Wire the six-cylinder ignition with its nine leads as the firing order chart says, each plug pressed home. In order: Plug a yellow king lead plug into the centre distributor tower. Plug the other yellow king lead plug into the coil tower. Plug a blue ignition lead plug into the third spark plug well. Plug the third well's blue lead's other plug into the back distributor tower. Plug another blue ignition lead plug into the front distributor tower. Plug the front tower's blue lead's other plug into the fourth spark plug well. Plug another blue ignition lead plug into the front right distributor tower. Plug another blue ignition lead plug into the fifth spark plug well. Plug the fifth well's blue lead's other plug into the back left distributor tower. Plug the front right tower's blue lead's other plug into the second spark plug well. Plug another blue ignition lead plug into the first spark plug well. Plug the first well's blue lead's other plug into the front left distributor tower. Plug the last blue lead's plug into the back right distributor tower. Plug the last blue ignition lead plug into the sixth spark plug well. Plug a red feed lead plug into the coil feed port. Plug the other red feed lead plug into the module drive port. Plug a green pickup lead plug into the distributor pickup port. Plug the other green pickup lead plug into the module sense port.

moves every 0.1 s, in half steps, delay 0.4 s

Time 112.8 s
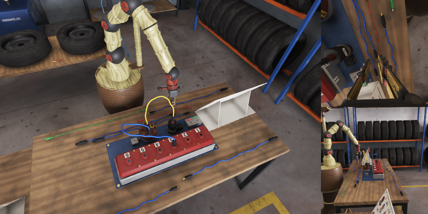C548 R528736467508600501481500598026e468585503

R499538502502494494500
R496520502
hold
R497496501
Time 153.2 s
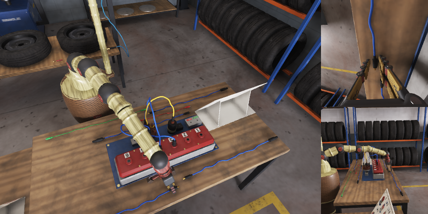C548 R526757336526596488459522589028e441662422

hold
hold
hold
R495496504500502500472
hold
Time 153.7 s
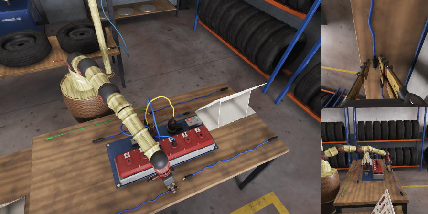C548 R526757337526596488459522589028e441662422

hold
hold
hold
hold
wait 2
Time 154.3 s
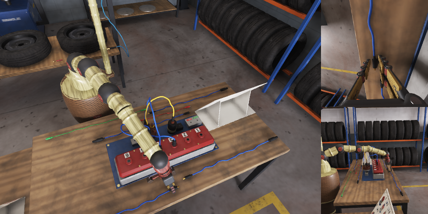C548 R526757337526596488460522589023e441662422

hold
hold
hold
hold
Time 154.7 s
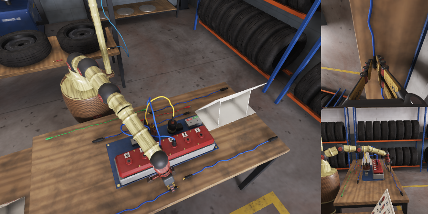C548 R526757337526596488460522589014e441662422

R486472500500498500500
R475446498499494502500
R457414496498488503500
R442404498497482508500
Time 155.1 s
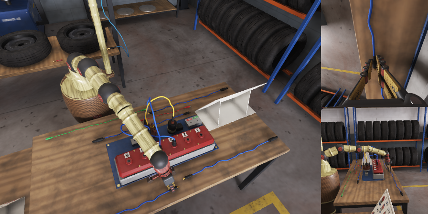C548 R526757337526596488460522589013e441662422

R432402499497476512500
R429408499495472516500
R425414499495470516500
R421416501494470517500
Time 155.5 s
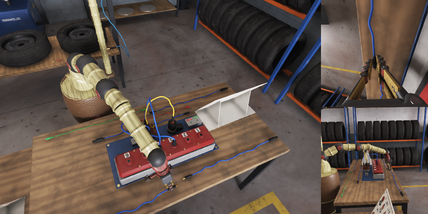C548 R522749336525596488456522587013e438653423

R414420504491472518500
R411420509488474518500
R407422511488476518500
R406424513487478520500
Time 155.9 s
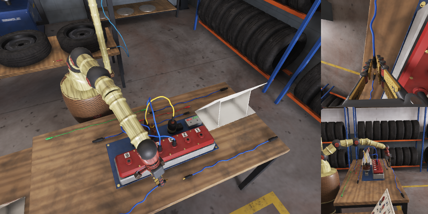C548 R508730335520597489439521576013e431636425

R403428513484480521500
R402432515482480520500
R399438523481480519500
R399446530480480520500
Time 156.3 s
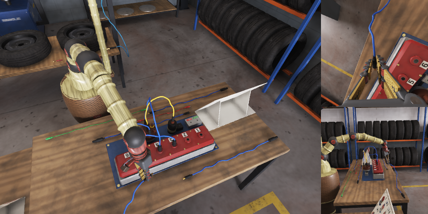C548 R491714336511598484424519562013e423619431

R402458541478480519500
R403468549476480518500
R405480558477478516500
R406488563476478515500
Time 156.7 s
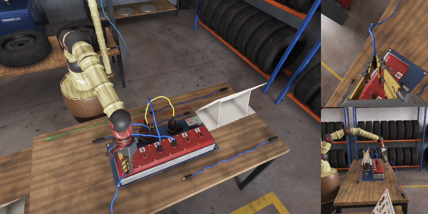C548 R471701339502596472413516547013e412602442

R410500568477478514500
R414508573475478512500
R424512580475478510500
R437514583473478509500e445496588
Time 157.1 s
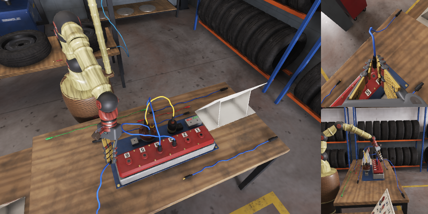C548 R452694349497590457406512531013e400589460

R456516586473478509500
R478518588472478506500e454518578
R503518588472478503500
R522518588470478502500e462532559
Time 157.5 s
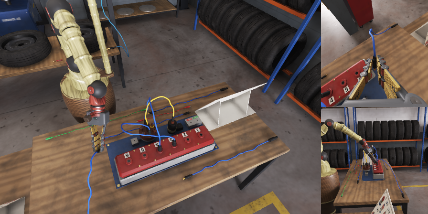C548 R435696364499580440401508513013e386584480

R541516587469478499500
R560514587471478498500
R574512581472480496500
R581512577473482494500e511530490
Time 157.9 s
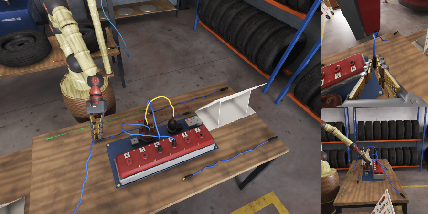C548 R430700382506567426400505496013e375588498

R586514573474482495500e545516475
R588516569474482495500e567512470
R589520565476482494500
R587524561477482492500
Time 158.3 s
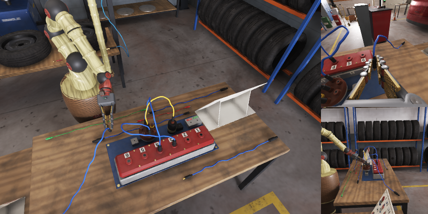C548 R441703400518549415402502481013e369597506

R578530548479484491500
R568534535481488492500
R549534513489492495500
R528530497494494498500
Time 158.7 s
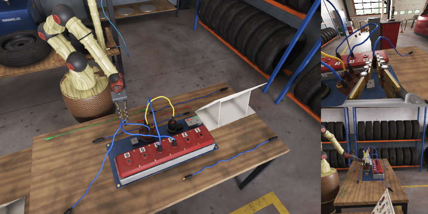C548 R459707414529533410405501469013e380601501

R510516492
R499506494
hold
hold
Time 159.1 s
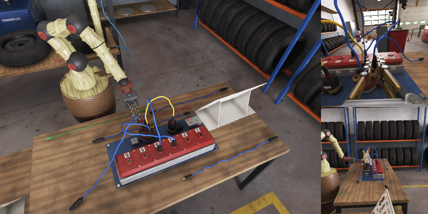C548 R474715422538520410408501461013e394612498

hold
hold
hold
R498496499498500499500
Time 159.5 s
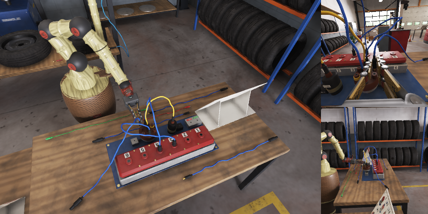C548 R476717421540519410408501460013e397614497

Re576462478
hold
hold
hold
hold
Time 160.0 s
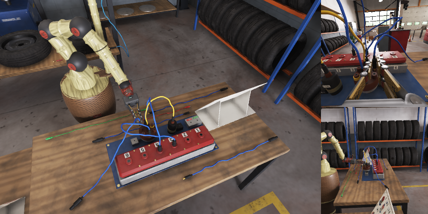C548 R476717420540519410408501460013e397614497

hold
R498500503
R499504504
R499508504
R499508504
R498508503
R496506502
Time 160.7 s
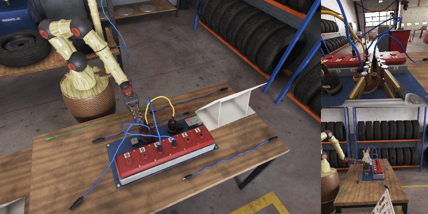C548 R476718420540518410408501460013e398614497

R496508502
R497508501
R497508501
R497508501
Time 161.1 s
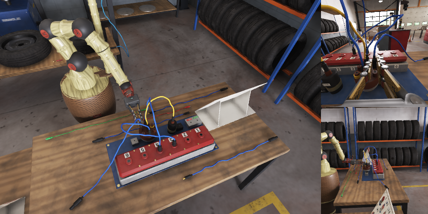C548 R476720421539518410408501460013e400616497

R497508501
R496510502
R497512501
R497512501
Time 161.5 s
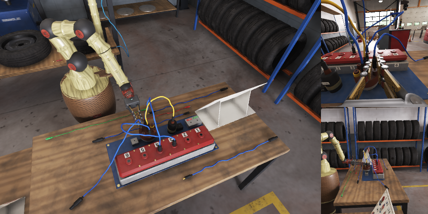C548 R476722421540518410408501460013e402617496

R497514501
R497518501
R497520501
R497522501
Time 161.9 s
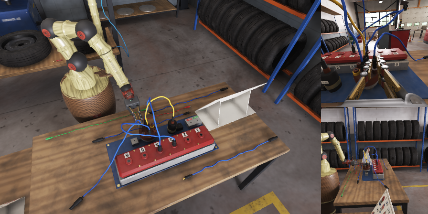C548 R476724421540517410408501460013e404618496

R497522501
R497526501
R498498499500500500500
hold
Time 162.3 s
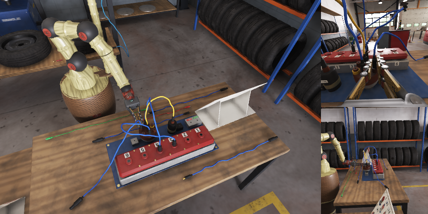C548 R476725421539516409408501460013e407620495

hold
hold
hold
hold
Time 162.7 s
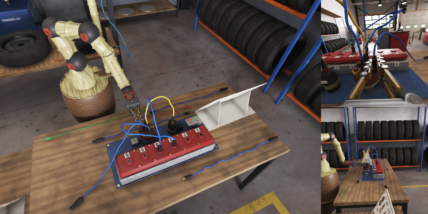C548 R476725421539514409408501460013e408621495

R497494501
R497492501
Re506492499
hold
hold
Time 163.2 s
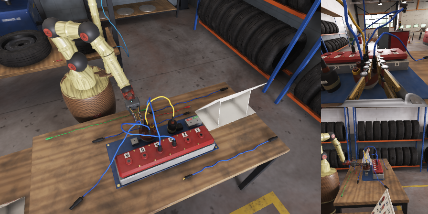C548 R477725421539515409408501461013e408620495

R497494501
R497498501500500500510
R497498501500500500509
hold
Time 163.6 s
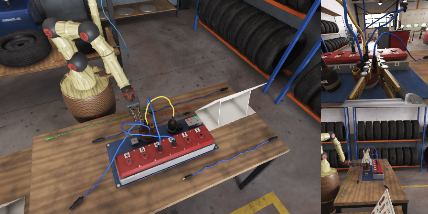C548 R477725421539516409408501460013e407619495

hold
hold
Re522498495
Re519498496
hold
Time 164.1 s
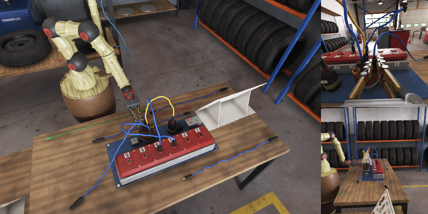C548 R476725421539516409408501460016e408619495

hold
hold
hold
hold
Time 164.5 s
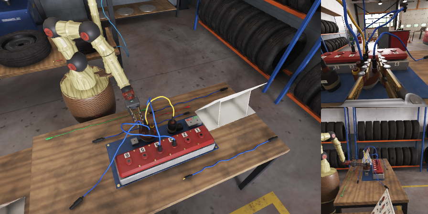C548 R476726421539516409408501460022e409618494

hold
R488490523
R472480546502502501500
R450460558506506502500
R435440553509510504500
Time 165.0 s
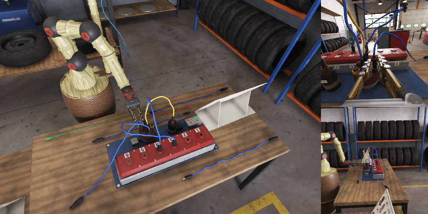C548 R476726421539516409408501460022e410618494

R427422529514516504500
R426414500518520505500
R433408471522522507500
R439406458522524507500
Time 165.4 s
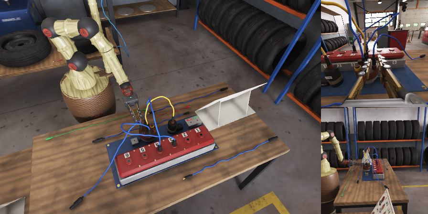C548 R472722428538518409408501462022e405613499

R451400454523526505500
R466396457526528505500
R481390459528530504500
R493388462527530503513
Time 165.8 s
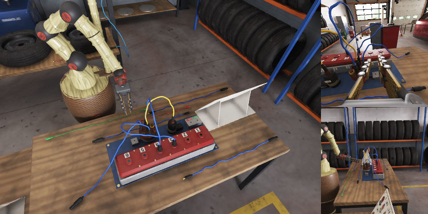C548 R457706430527530408404501472022e386595502

R504386464527530503500
R511388469526530500500
R519398474524528499500
R519412479520524499500
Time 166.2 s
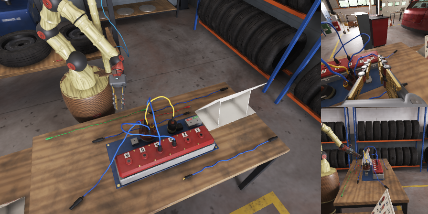C548 R450685421509547412400502490022e371581504

R514432485516518498500
R511452490509512497500
R502474497504506498500
R498488499
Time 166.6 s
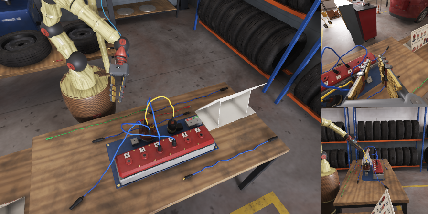C548 R453664415492563422401501511030e372573504

Re512492493
hold
hold
hold
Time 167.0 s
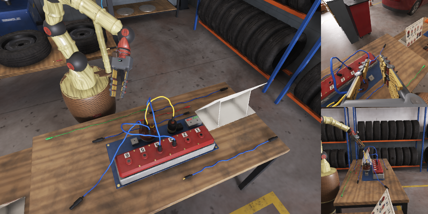C548 R456654412486569429402501520035e375571502

B500502500
B500506500
B501511500
B501516500
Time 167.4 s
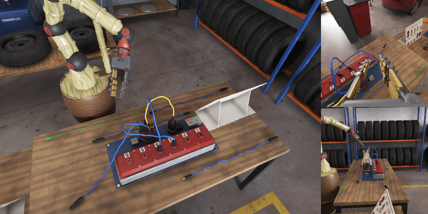C548 R456654412486569429402501520035e376570502

B501520500
B502525500
B502529500
B502534500
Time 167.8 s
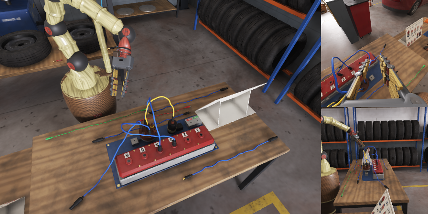C548 R458653413486569429402501520035e378571503

B502538501
B503542501
B503545500
B503549500
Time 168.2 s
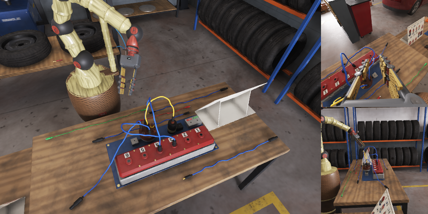C548 R467654417486569429402501520035e387571507

B504552500
B504555501
B504558501
B504561500
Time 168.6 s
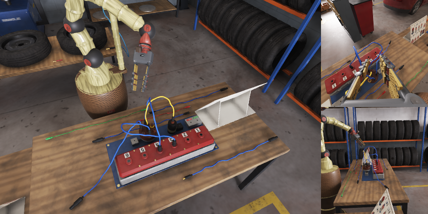C548 R483654424486569429402501520035e403571514

R496496502 B504563500
B504565500
B504566501
B504568501
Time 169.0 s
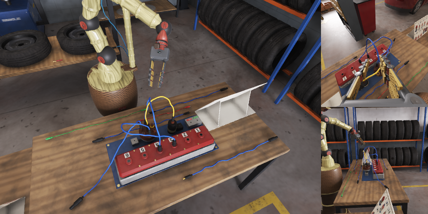C548 R504654432486569429402501520035e423571523

B504569501
B505570500
B505570500
B505570500
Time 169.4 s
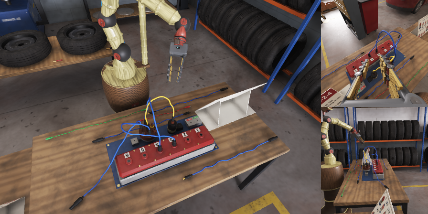C548 R528654443486569429402501520035e447570533

B504570501
B504569501
B505568500
B505567500
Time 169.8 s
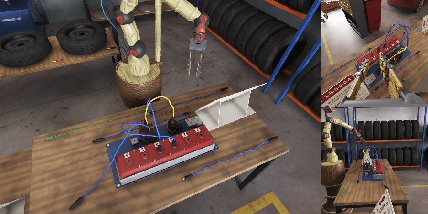C548 R555654455486569429402501520035e474570545

B504566500
B504564501
B504562501
B504559500
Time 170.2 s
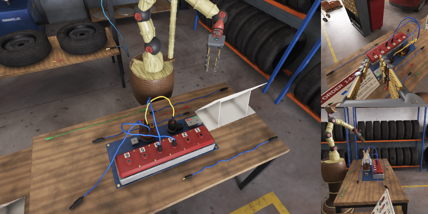C548 R581654467486569429402501520035e500570556

B504556500
B503553500
B503551501
B503547501
